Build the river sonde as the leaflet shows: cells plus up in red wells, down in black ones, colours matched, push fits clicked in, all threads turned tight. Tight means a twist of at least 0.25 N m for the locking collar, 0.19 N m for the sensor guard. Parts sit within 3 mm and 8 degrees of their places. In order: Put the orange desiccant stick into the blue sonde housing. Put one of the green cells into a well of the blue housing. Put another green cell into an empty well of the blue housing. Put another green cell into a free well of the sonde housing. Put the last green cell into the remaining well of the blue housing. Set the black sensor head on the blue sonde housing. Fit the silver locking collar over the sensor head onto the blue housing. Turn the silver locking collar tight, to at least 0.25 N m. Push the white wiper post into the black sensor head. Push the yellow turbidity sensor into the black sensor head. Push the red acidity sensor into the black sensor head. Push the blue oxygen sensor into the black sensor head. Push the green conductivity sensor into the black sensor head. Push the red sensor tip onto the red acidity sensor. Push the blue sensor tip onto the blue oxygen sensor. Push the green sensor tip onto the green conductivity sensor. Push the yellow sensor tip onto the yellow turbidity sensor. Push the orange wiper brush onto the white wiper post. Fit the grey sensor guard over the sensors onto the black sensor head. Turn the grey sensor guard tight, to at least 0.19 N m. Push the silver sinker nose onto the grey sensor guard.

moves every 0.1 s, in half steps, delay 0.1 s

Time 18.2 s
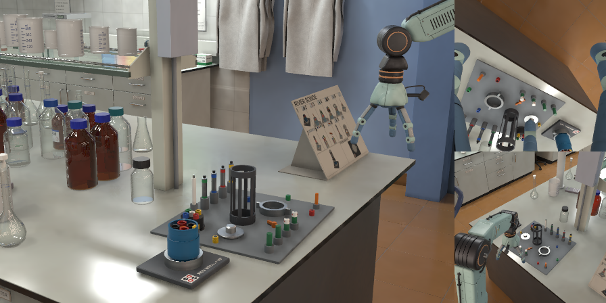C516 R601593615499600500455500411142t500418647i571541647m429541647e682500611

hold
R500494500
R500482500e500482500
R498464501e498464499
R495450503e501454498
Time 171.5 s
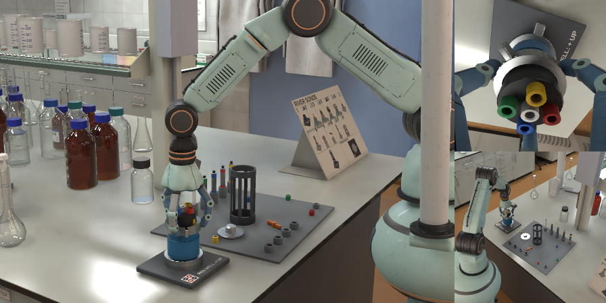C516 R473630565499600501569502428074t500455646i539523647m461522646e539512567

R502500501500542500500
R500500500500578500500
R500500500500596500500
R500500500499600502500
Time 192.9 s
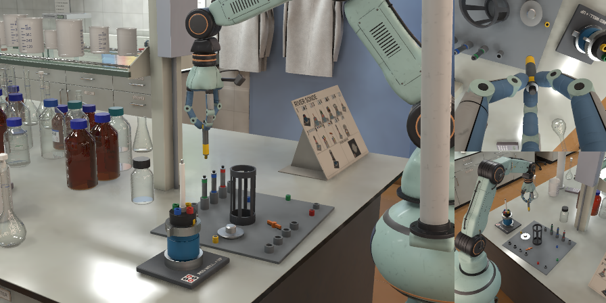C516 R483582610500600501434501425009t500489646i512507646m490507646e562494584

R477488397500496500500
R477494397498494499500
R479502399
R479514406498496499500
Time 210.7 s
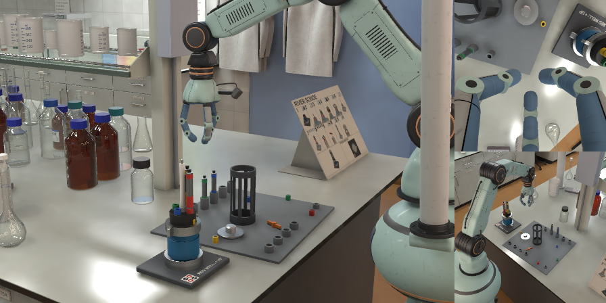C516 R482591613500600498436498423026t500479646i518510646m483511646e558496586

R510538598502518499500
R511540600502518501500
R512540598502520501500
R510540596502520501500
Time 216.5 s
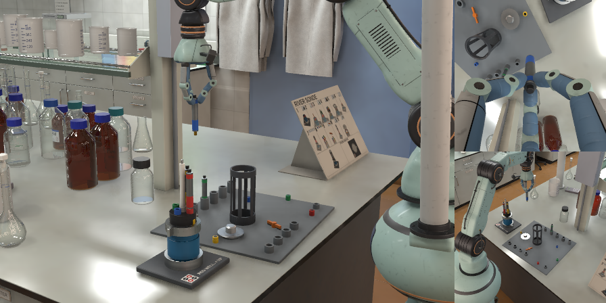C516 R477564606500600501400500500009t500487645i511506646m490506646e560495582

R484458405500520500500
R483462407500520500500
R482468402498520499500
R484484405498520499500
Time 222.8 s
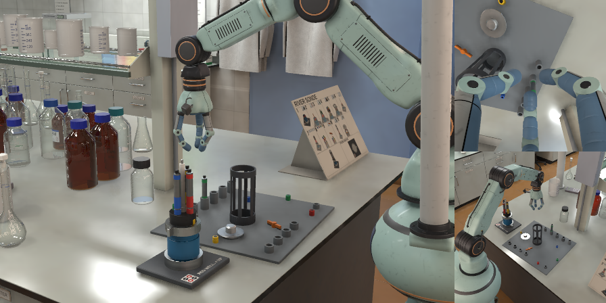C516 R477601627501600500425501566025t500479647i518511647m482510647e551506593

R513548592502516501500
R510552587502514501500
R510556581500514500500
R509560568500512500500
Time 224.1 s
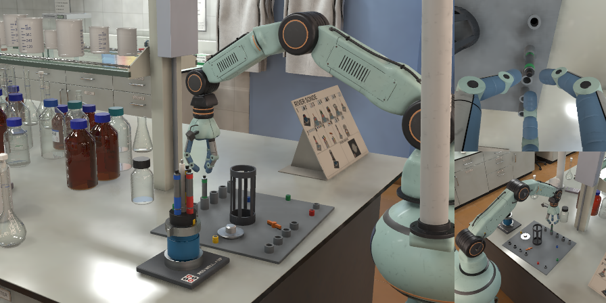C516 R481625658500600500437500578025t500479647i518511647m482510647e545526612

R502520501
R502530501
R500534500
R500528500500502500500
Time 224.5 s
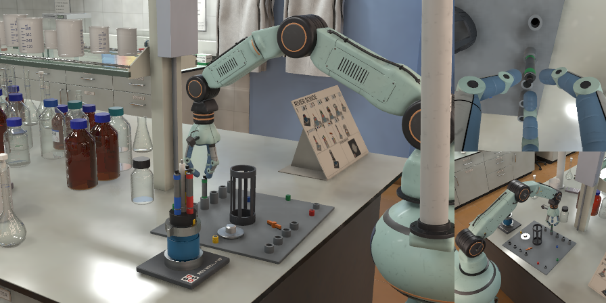C516 R481630658500600500437500578025t500479647i518511647m482510647e544528613

R500518500
R500508500
hold
hold
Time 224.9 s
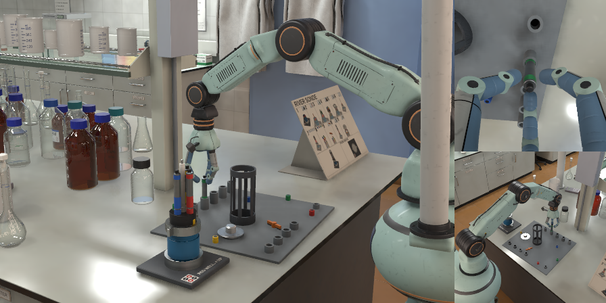C516 R481633658500600500438500578025t500479647i518511647m482510647e543530614

Rt500505500i496497500m504497500
hold
Rt500505500i496497500m505497500
Rt500505500i495497500m505498500
Rt500505500i495498500m505498500
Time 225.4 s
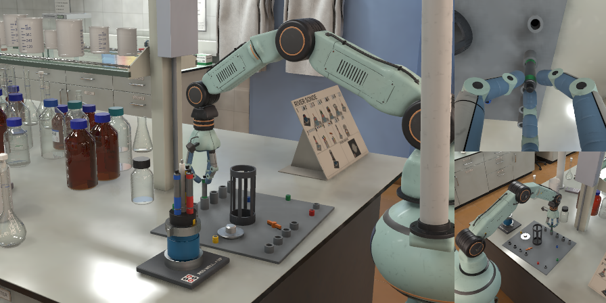C516 R481633658500600500438500578017t500484647i514508647m486508647e544530614

Rt500503500i498499500m505497500
Rt500507496i490494494m510494494
Rt500515491i481488486m519489486
R500498500t500521487i473485480m526485479
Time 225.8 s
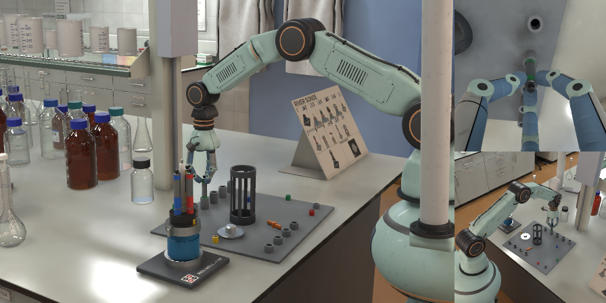C516 R481633658500600500438500578012t500487647i513507647m488507648e544530614

R500482500i475485482m525486481
R500466500
R500452500i476485482
R501442498
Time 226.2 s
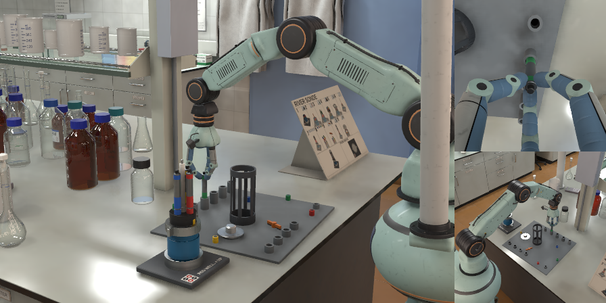C516 R481630658500600500438500578009t500488646i511507646m489506646e544528613

R498432491
R495426480500504500500
R491424454500510500500
R490432429498514499500
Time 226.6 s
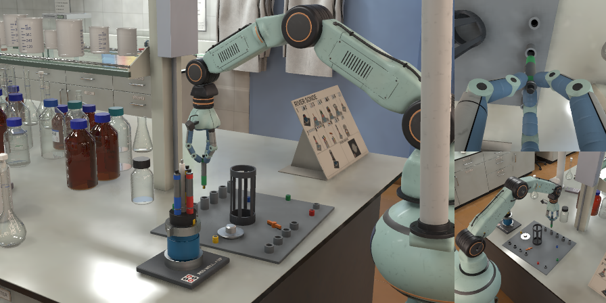C516 R481615655500600500439500579009t500488646i511507646m489506646e547521610

R486438412498516499500
R485446405501518498500
R485452401501518498500
R483456398498520499500
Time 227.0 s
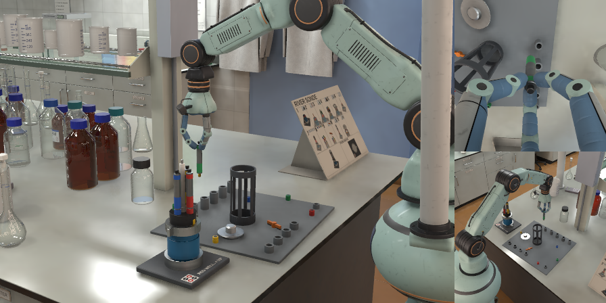C516 R478602638500600500448500586009t500488646i511507646m489506646e550510599

R484458396498520499500
R484460396498520499500
R482460394498520499500
R482462396498520499500
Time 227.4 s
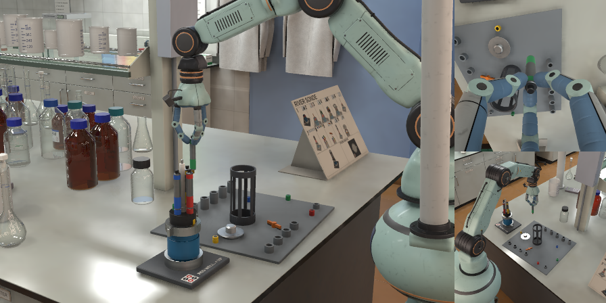C516 R475593615500600500462500592009t500488646i511507646m489506646e552502588

R484464396501520498500
R484464395501520498500
R484468395498520499500
R484474396498520499500
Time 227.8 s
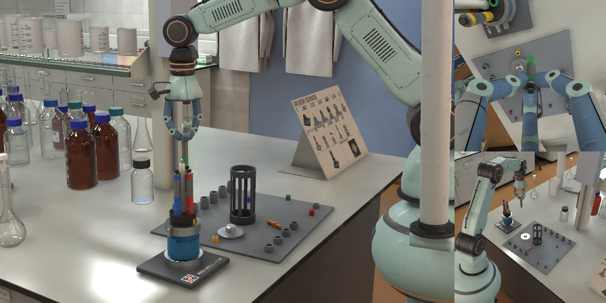C516 R472585593501600500476500597009t500488646i511507646m489506646e553499578

R484490403498518499500
R486508412498516499500
R491534440500510500500
R495556470500506500500
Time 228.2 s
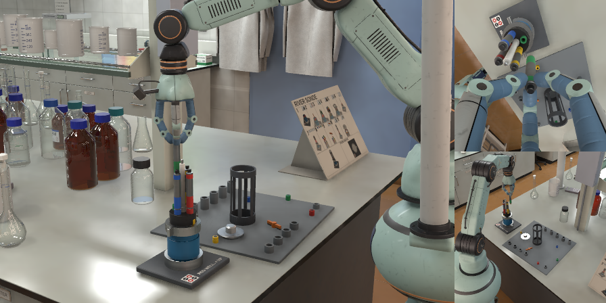C516 R469582571501600499490501599009t500488646i511507646m489506646e552499570

R498558491
R498540499
R502520501
hold
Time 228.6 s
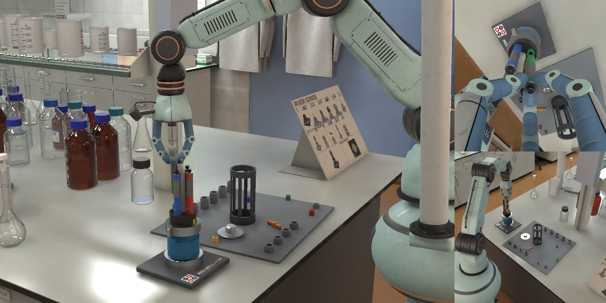C516 R468593567501600499492501600009t500488646i511507646m489506646e549502568

R500500500499500502500
hold
hold
R500504500
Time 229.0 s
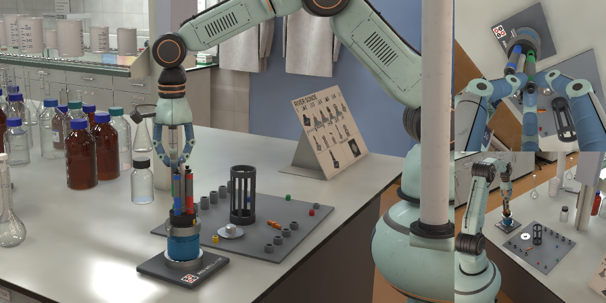C516 R468594567501600499492501600009t500488646i511507646m489506646e549502569

R500508500
R500510500
R500510500
R500510500i477484482m525487482
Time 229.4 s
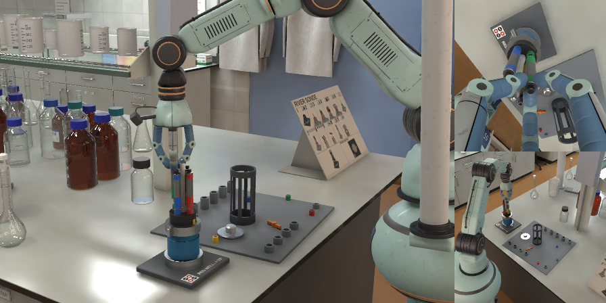C516 R468595567501600499492501600009t500488646i511507646m489506646e548502569

R500508500
hold
hold
hold
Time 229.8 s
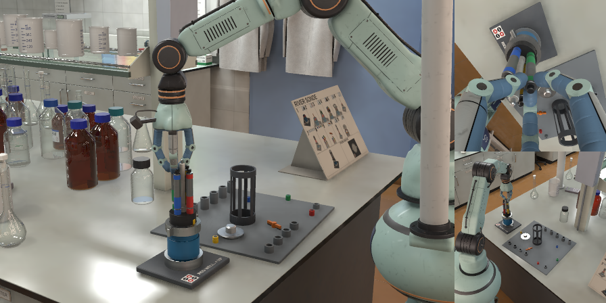C516 R468597567501600499492501600009t500488646i511506646m489506646e548503569

Rt500510495i487491492m514493492
R498500501t500501500i499500500m501500500
Rt500498500i502501500m498501500
Rt500496500i503502500m497502500
Rt500493499i506503499m494504499
Rt500492500i506503500m493504500
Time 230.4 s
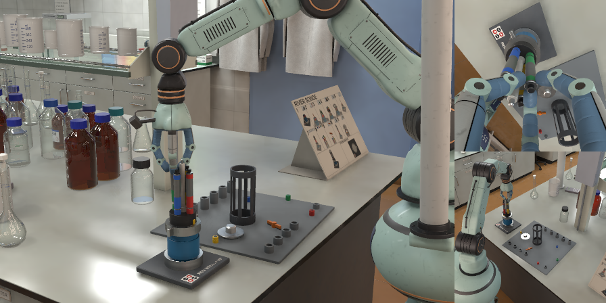C516 R468597568501600499492501600015t500485646i514508646m487508646e548503569

Rt500491500i504502500m495503500
Rt500491502
hold
R496502499t500492503
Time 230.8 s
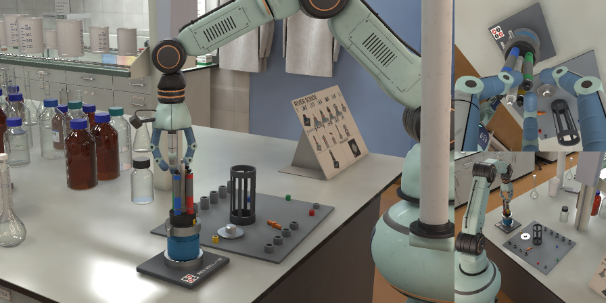C516 R467597568501600499492501600026t500481644i519511646m481511646e548503569

R492500500t500491503m501500500
R491500502t500492503
R494494500
R498482501t500499501
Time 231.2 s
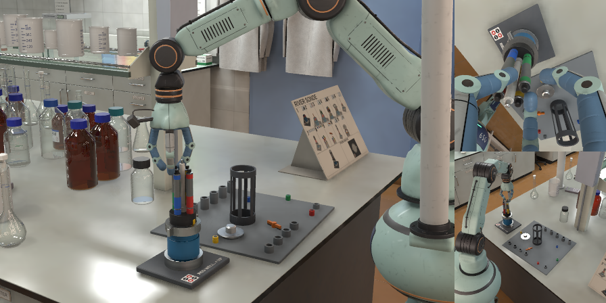C516 R466597568501600499492501600030t500474647i519511646m482511646e547504569

R500474500t500504499
R500472500t500505499
R498480499t500504499
hold
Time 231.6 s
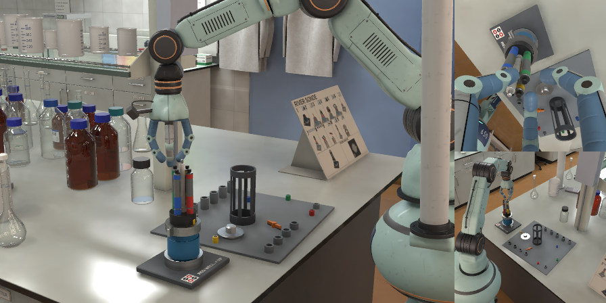C516 R466591568500600499492501600028t500477647i519511646m482511646e548503569

R500498500t500501500
Rt500501500
hold
R504500499
R514500495
R516508494502500501500t500505500i496498500m503497500
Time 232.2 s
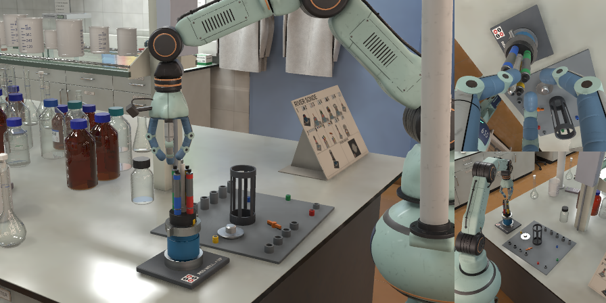C516 R466591568501600499492501600027t500479647i519511646m482511646e548502569

R509522496
R500526500t500505500m504498500
Rt500505500i496498500m504498500
Rt500505500i496498500m504498500
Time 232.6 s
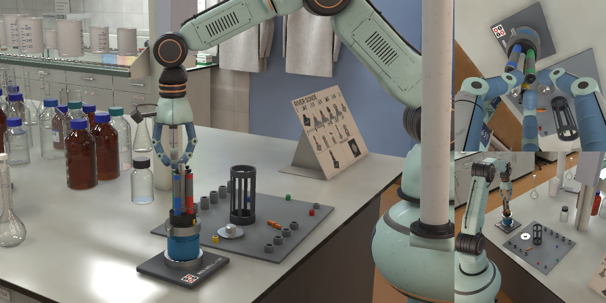C516 R468594567500600500492500600019t500483647i515509646m484509646e549502568

Rt500505500i496498500m504498500
Ri496498500m504498500
Rt500502499i498499499m502499499
R500504500t500508496i490494495m510494495
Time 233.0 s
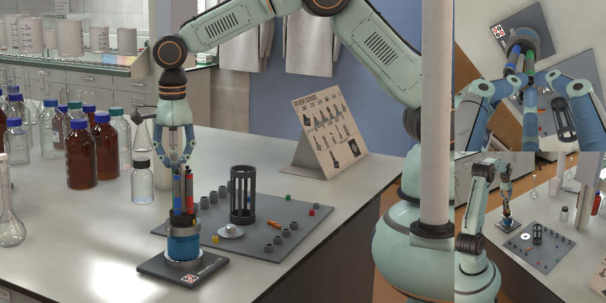C516 R468595567500600500492500600009t500489647i511507647m489507647e549502568

R500510500t500502499i497498499m503498499
R500514500t500504498i495497497m505497497
R500518500i496497498
R500522500t500505498i494497497m506496497
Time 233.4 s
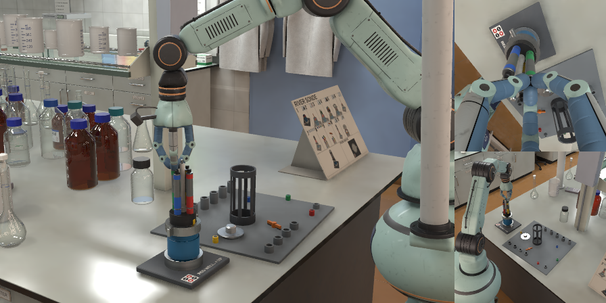C516 R468595567500600500492500600004t500491646i509505645m491505646e548502568

R500524500t500506498i493496497m507496497
R500524500t500507497i492496496m508495496
Rt500508496i491495495m509495495
R500520500t500509496i490495495m510494495
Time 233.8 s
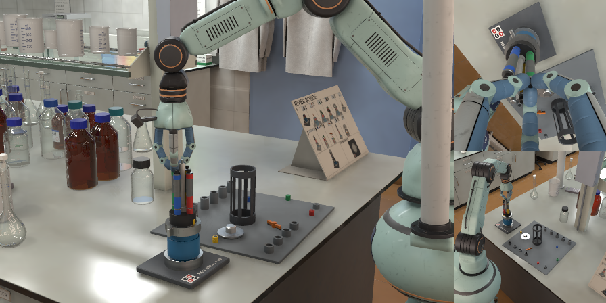C516 R468596567500600500492500600004t500491646i509505645m491505645e548502568

R498512499t500509495i489494494m511494494
R498504501t500510495i488493494m512493494
R499496502t500511495i487493493m514492493
R499494502t500512494i486492492m515492492
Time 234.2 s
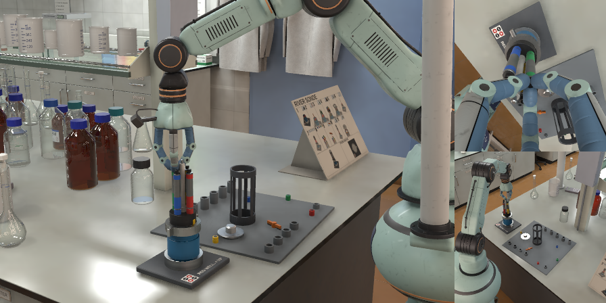C516 R468596567500600500492500600004t500491646i508505645m491505645e548502568

Rt500513493i485492490m516491490
hold
R500498500i486492491m515492491
Rt500511494i489494493m512493492
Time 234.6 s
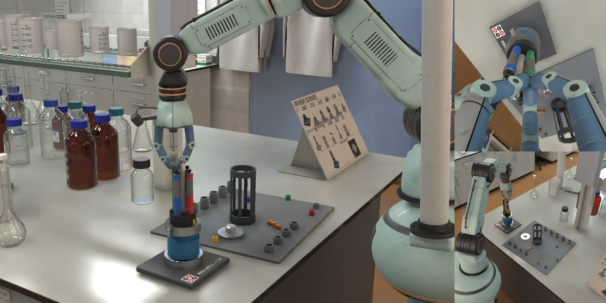C516 R468595567500600500492500600002t500491646i508504645m492504645e549502568

R500500500t500505498i496498498m505497497
R498500499t500496502i502501501m498501501
R498492499t500494502i504502501m496502501
R500478500t500491501i506503501m493504501
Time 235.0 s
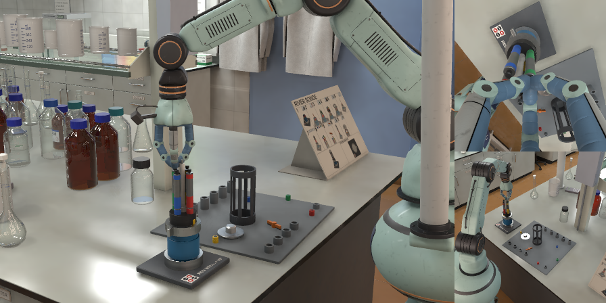C516 R468594567500600500492500600000t500493645i506504644m493503644e549502568

R507460506500498500500i506504501m494504501
R517446513t500495500
R534454529500496500500i503502501m497502501
R558478548500492500500i502501501
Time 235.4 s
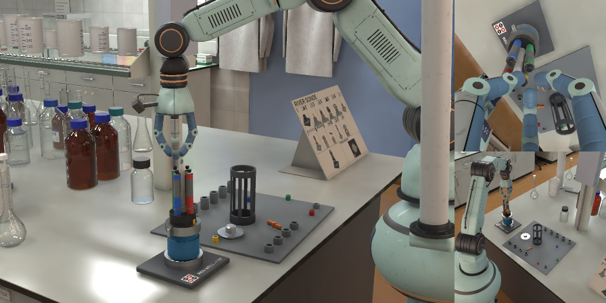C516 R470587569500600500491500600014t500484646i513507645m487507646e552499569

R571502560500488500500t500496500i504503501m496502501
R575518563500488500500
R573530560501488498500
R573536560501488498500
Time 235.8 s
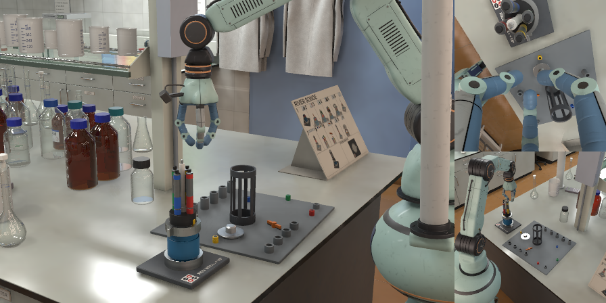C516 R484586581499600500484500599022t500481646i516510646m484509647e563491573

R571540560500490500500i501500500m499501500
R573542560500490500500
R575546561501488498500
R571546560501488498500
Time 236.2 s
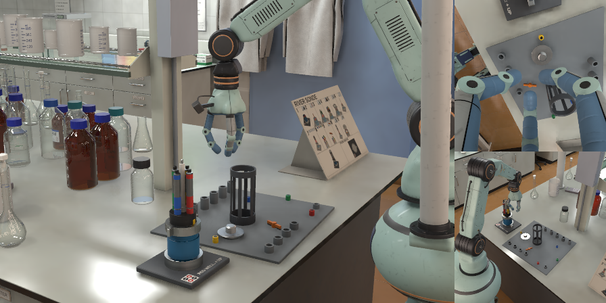C516 R499595594500600500476500597025t500480646i518510646m482510647e571487578

R573550560500490500500
R571548560500490500500
R571546560502488499500
R571548560502488499500
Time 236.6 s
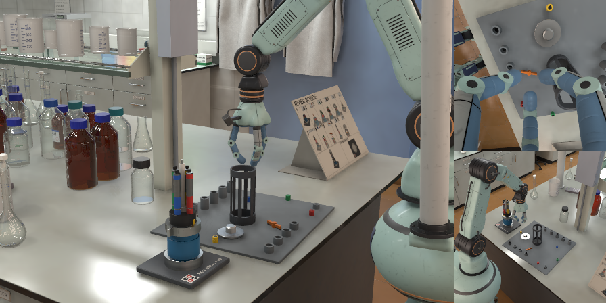C516 R515605607500600499468501595025t500480646i518510646m482510647e575486583

R572550558500490500500
R572550558500490500500
R571550560502488499500
R569550559502488499500
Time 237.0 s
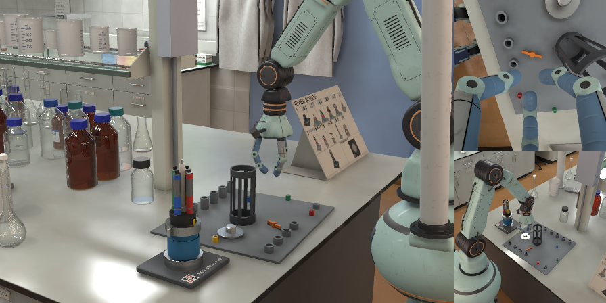C516 R530616620500600499460501592025t500479646i518510646m482510647e577487590

R570552558500490500500
R568554557500490500500
R563554552502490499500
R560558549502492499500
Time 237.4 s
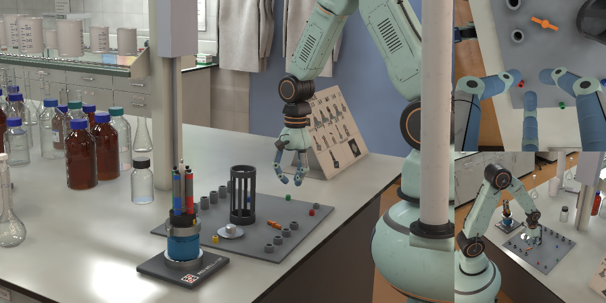C516 R545627633500600499452501588025t500479646i518510646m482510647e576491600

R552562545502492501500
R546566539500492500500
R530558527
R517544513502498499500
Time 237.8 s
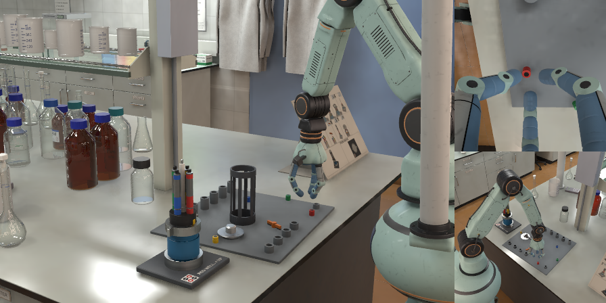C516 R557641643500600499447501585025t500479646i518510646m482510647e576499614

R507526504
R502510501
R500502500
hold
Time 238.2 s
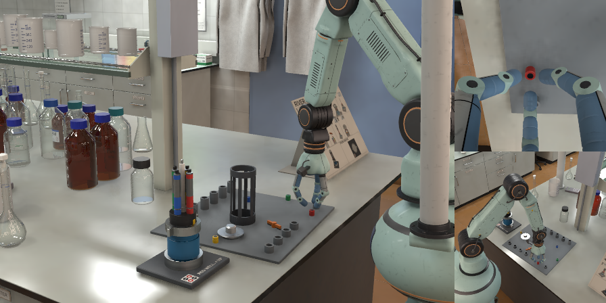C516 R559647645500600500446500584025t500479646i518510646m482510647e574504619

hold
R500514500
R501528502
R501530502
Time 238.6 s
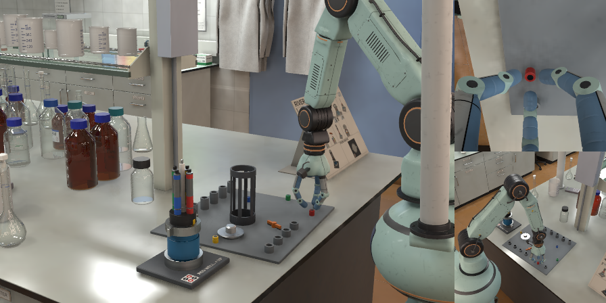C516 R559649645500600500446500584025t500479646i518510646m482510647e574504619

R499524502
R500512500
hold
hold
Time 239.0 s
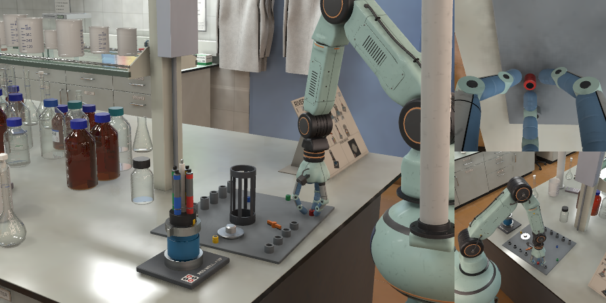C516 R559653646500600500446500584025t500479646i518510646m482510647e572508622

Rt500504500i496498500m505497500
hold
Rt500504500i496498500m505497500
Rt500504500i496497500m505497499
Rt500504500i496497500m505497500
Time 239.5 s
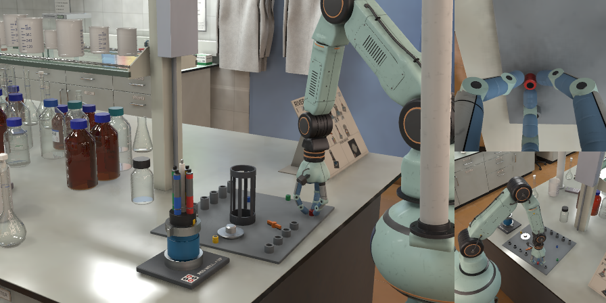C516 R559653646500600500446500584017t500483646i514508647m486508647e572508622

Rt500504500i496497500m505497500
Rt500502498i496498497m504497497
Rt500507496i490494494m510494493
Rt500512493i484491489m516491488
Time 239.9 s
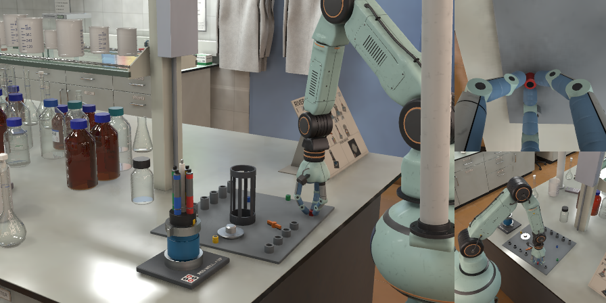C516 R559653646500600500446500584012t500485647i513507647m489506648e572508622

Rm516492490
R500498500t500510495i487493492m512494493
R500484500t500508496i490494494m509495495
R497468497
